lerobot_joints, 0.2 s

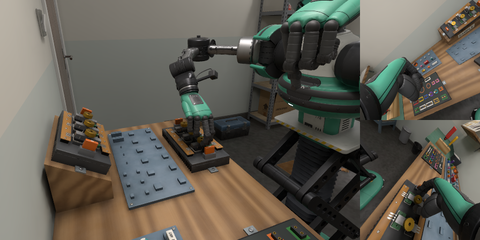R joints 99 52 -95 111 111 -55 -39, 430 -62 69, 0 0 -100, -2 100 0, 33, tips 15 23 124, 24 71 125, 6 70 125, -10 40 66, -21 39 60. L joints 125 73 -78 123 89 -93 50, 431 243 305, 0 0 -100, -100 1 0, 0, tips 21 -44 81, 17 -48 125, 6 -43 74, -10 -40 66, -22 -38 60. Torso joints 223. Base. Camera 736 500 387, -36 -85 -38, -92 39 0
{"right_j1.pos": 99.3, "right_j2.pos": 51.9, "right_j3.pos": -95.0, "right_j4.pos": 111.4, "right_j5.pos": 111.4, "right_j6.pos": -55.2, "right_j7.pos": -39.4, "right_grip.pos": 34, "right_thumb_x.pos": 14.9, "right_thumb_y.pos": 22.9, "right_thumb_z.pos": 124.3, "right_index_x.pos": 24.0, "right_index_y.pos": 70.9, "right_index_z.pos": 125.5, "right_middle_x.pos": 6.1, "right_middle_y.pos": 70.5, "right_middle_z.pos": 125.2, "right_ring_x.pos": -9.9, "right_ring_y.pos": 40.4, "right_ring_z.pos": 66.2, "right_little_x.pos": -21.1, "right_little_y.pos": 39.2, "right_little_z.pos": 59.5, "left_j1.pos": 125.0, "left_j2.pos": 72.9, "left_j3.pos": -77.9, "left_j4.pos": 123.5, "left_j5.pos": 88.7, "left_j6.pos": -92.9, "left_j7.pos": 49.6, "left_grip.pos": 0, "left_thumb_x.pos": 20.8, "left_thumb_y.pos": -43.7, "left_thumb_z.pos": 80.6, "left_index_x.pos": 17.2, "left_index_y.pos": -47.9, "left_index_z.pos": 124.6, "left_middle_x.pos": 6.1, "left_middle_y.pos": -43.3, "left_middle_z.pos": 74.1, "left_ring_x.pos": -9.9, "left_ring_y.pos": -40.0, "left_ring_z.pos": 66.5, "left_little_x.pos": -22.4, "left_little_y.pos": -38.4, "left_little_z.pos": 60.0, "t1.pos": 222.9, "forward.pos": 0.0, "left.pos": 0.0, "turn_left.pos": 0.0}

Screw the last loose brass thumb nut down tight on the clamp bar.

{"right_j1.pos": 95.9, "right_j2.pos": 45.4, "right_j3.pos": -90.6, "right_j4.pos": 101.7, "right_j5.pos": 120.1, "right_j6.pos": -69.1, "right_j7.pos": -63.5, "right_grip.pos": 34, "right_thumb_x.pos": 14.8, "right_thumb_y.pos": 22.7, "right_thumb_z.pos": 124.3, "right_index_x.pos": 24.0, "right_index_y.pos": 70.7, "right_index_z.pos": 125.5, "right_middle_x.pos": 6.1, "right_middle_y.pos": 70.3, "right_middle_z.pos": 125.2, "right_ring_x.pos": -9.9, "right_ring_y.pos": 40.6, "right_ring_z.pos": 65.5, "right_little_x.pos": -20.7, "right_little_y.pos": 39.3, "right_little_z.pos": 59.7, "left_j1.pos": 125.1, "left_j2.pos": 73.0, "left_j3.pos": -77.8, "left_j4.pos": 123.5, "left_j5.pos": 88.8, "left_j6.pos": -93.0, "left_j7.pos": 49.5, "left_grip.pos": 0, "left_thumb_x.pos": 21.2, "left_thumb_y.pos": -43.8, "left_thumb_z.pos": 80.5, "left_index_x.pos": 17.0, "left_index_y.pos": -48.0, "left_index_z.pos": 124.7, "left_middle_x.pos": 6.1, "left_middle_y.pos": -43.3, "left_middle_z.pos": 74.0, "left_ring_x.pos": -9.9, "left_ring_y.pos": -40.0, "left_ring_z.pos": 66.4, "left_little_x.pos": -22.4, "left_little_y.pos": -38.4, "left_little_z.pos": 59.9, "t1.pos": 222.7, "forward.pos": -0.1, "left.pos": 0.0, "turn_left.pos": 0.0}
